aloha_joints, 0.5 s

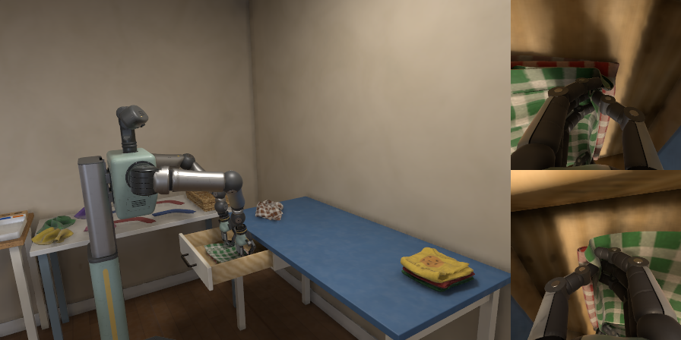R joints 85 13 -125 81 -48 -11 -21, 574 -74 745, 21 2 -98, -98 0 -21, 0, tips 0 -4 141, 23 7 144, 0 13 146, -23 8 145. L joints 85 23 -124 87 -47 -13 -26, 570 140 745, 21 -3 -98, 98 3 21, 1, tips 0 3 142, 23 -1 143, 0 -15 147, -23 -7 145. Torso joints 752. Base. Camera -110 -1583 1559, 44 88 -21, 89 -45 -5
[1.477, 0.409, -2.162, 1.512, -0.815, -0.233, -0.449, 0.01, 0.000, 0.003, 0.142, 0.023, -0.001, 0.143, 0.000, -0.015, 0.147, -0.023, -0.007, 0.145, 1.481, 0.222, -2.181, 1.415, -0.842, -0.193, -0.362, 0.00, 0.000, -0.004, 0.141, 0.023, 0.007, 0.144, 0.000, 0.013, 0.146, -0.023, 0.008, 0.145, 0.752, 0.000, 0.000, 0.000]

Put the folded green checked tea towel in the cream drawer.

[1.474, 0.410, -2.168, 1.508, -0.807, -0.246, -0.457, 0.00, 0.000, -0.013, 0.133, 0.023, 0.002, 0.141, 0.000, 0.000, 0.141, -0.023, 0.003, 0.141, 1.475, 0.223, -2.184, 1.417, -0.832, -0.219, -0.355, 0.00, 0.000, 0.009, 0.133, 0.023, 0.002, 0.142, 0.000, 0.001, 0.141, -0.023, 0.001, 0.142, 0.752, 0.000, 0.000, 0.000]
